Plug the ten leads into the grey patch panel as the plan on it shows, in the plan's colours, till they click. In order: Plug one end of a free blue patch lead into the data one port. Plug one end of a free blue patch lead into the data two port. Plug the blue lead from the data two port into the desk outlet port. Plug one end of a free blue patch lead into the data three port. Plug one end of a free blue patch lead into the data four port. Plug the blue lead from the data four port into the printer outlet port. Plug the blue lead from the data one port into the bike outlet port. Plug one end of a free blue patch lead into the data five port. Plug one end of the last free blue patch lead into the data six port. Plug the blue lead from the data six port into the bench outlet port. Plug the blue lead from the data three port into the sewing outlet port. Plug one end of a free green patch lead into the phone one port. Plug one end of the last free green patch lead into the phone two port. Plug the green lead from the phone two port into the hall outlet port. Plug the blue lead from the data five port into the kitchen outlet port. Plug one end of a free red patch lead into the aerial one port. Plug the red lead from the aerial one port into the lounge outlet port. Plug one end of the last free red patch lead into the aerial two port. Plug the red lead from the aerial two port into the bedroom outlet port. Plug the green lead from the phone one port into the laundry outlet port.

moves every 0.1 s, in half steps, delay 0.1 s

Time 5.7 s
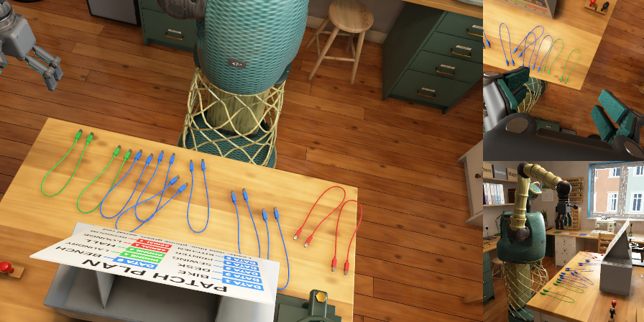C559 R405667392500600500402500518112e473571484

hold
R500496500
R500488500e500488500
R501476501e500476500
R503466500e500464500
R503456500e500460500
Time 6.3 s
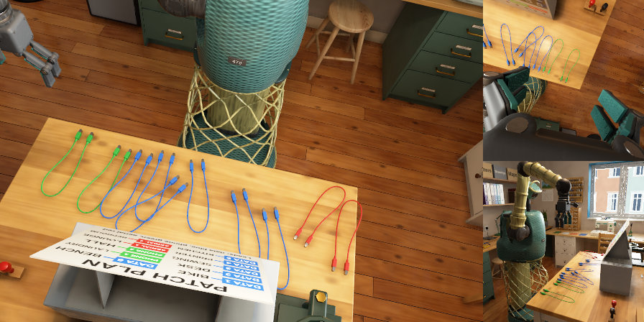C559 R405663392500600500402500518112e473569484

R500448500e501458501
R500452500e501458501
R501454501e500458500
R503458500e500458500
R501458499e500458500
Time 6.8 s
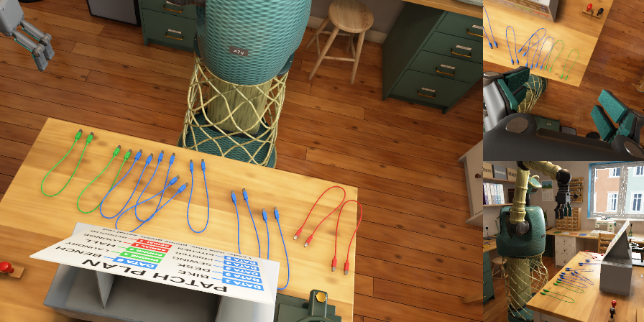C559 R405649392500600500402500518112e473555484

R500460500e499458499
R500458500e500458500
R500458500e500458500
R501456501e500458500
R501458501e500458500
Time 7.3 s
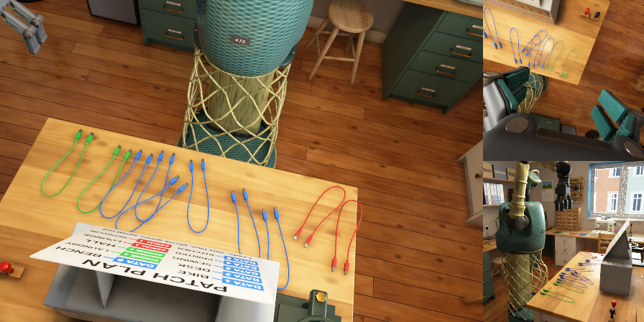C559 R405638392500600500402500518112e473544484

R501458499e500458500
R501458499e500458500
R500458500e500458500
R501460501e500460500
R501462501e500460500
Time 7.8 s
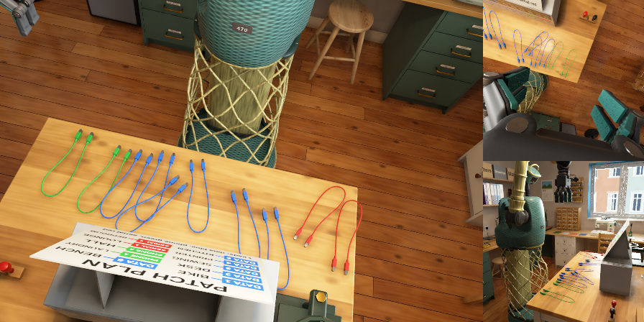C559 R405628392500600500402500518112e473535484

R500462500e499458499
R501468499e497458497
R503480500e499472496
hold
R500498500
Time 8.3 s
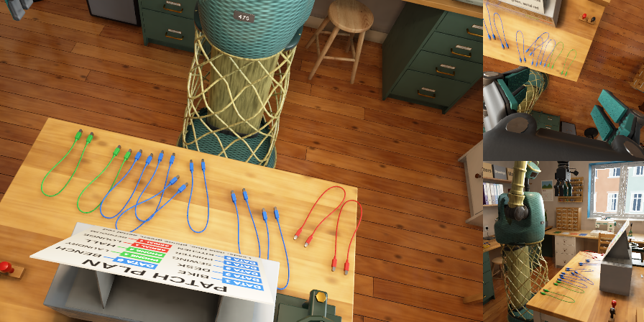C559 R405620392500600500402500518112e473525484

hold
hold
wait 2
R503502497
R507508490497500497500
R516516479493500496500
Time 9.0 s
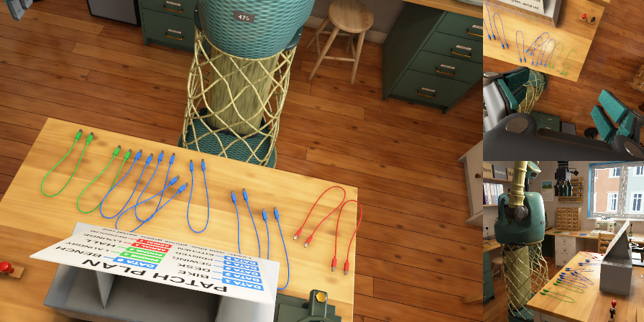C559 R405620392500600500402500518112e473525484

R523524469492502494500
R531530458489502491500
R541536448486502489500
R549542441485504487500
R556548434482506484500
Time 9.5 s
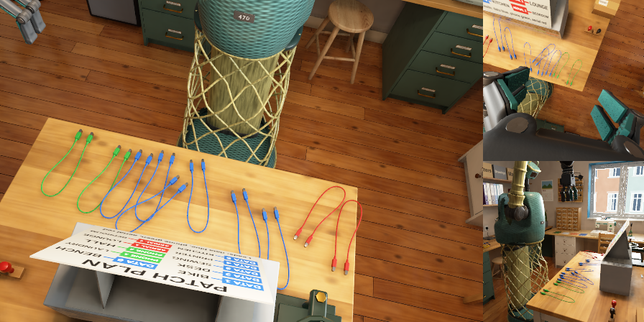C559 R413629381508599490402510519112e467526480

R566552427479510481500
R574552424476512479500
R584550423476516476500
R587548423475520474500
R591546424476524473500
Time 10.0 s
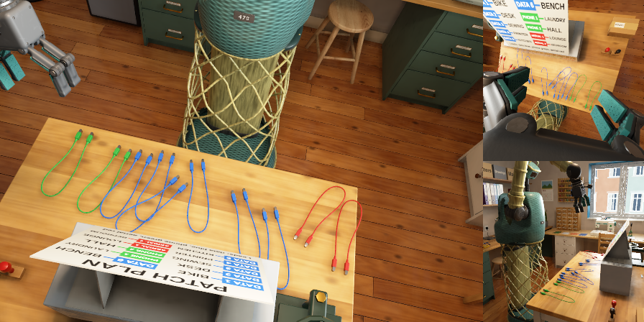C559 R430642362522594472408529525112e459529475

R594544427478528469500e444518474
R594538433482530467500e439522475
R591536441485536467500e432526477
R585532450488540467500e431528478
R582532461493544465500e427532477
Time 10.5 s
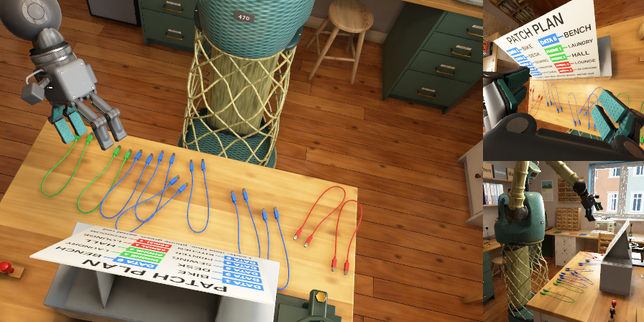C559 R454653343534579450428557540112e446534467

R574530469497546466500e425536475
R564528476502550467500
R552524482509552469500
R543522486513554470500
R537518489516556470500e432546474
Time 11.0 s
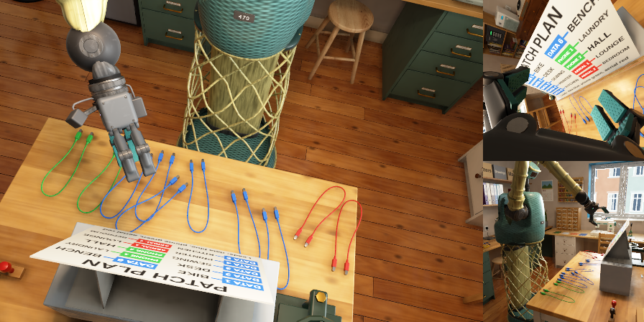C559 R472662335530570435472572564112e431542460

R530520499519556473500e428550475
R521522510524558473500e438548474
R520520520527556476500e448546476
R520518528528552478500e458542477
R520518534531552480500e465540476
